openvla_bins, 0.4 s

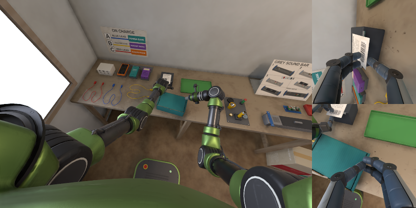R 251 -48 877, -10 -1 100, 98 -16 10, 0, tips 0 -4 143, 12 6 146, -12 4 146. L 74 -190 1039, 16 -51 85, -8 85 52, 13, tips 0 16 145, 12 -15 146, -12 -14 146. Base. Camera 874, 0 -52 -86

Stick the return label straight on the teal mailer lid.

128 128 128 128 128 128 0 128 128 128 128 128 128 128 128 128 135 129 128 128 128 128 5 128 125 129 128 131 129 128 131 129 128 128 128
